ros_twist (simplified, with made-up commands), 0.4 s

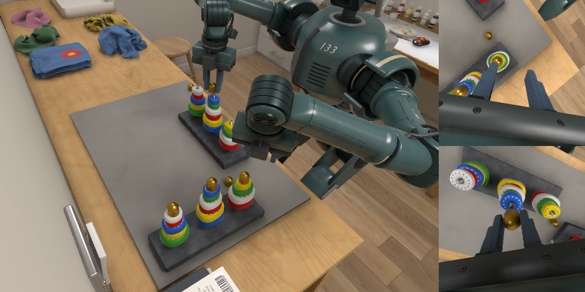R 424 -27 217, -1 0 -100, -73 69 1, 25. L 441 298 256, -26 -31 -91, -77 64 0, 43. Base. Camera 716 672 700, -31 -65 -69, -93 37 6

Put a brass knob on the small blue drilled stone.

right_twist: {linear: {x: -0.018, y: -0.009, z: -0.033}, angular: {x: 0.00, y: 0.00, z: 0.00}}
right_gripper: {position: 0.000}
left_twist: {linear: {x: 0.000, y: 0.000, z: 0.000}, angular: {x: 0.00, y: 0.00, z: 0.00}}
left_gripper: {position: 0.043}
cmd_vel: {linear: {x: 0.000, y: 0.000}, angular: {z: 0.000}}
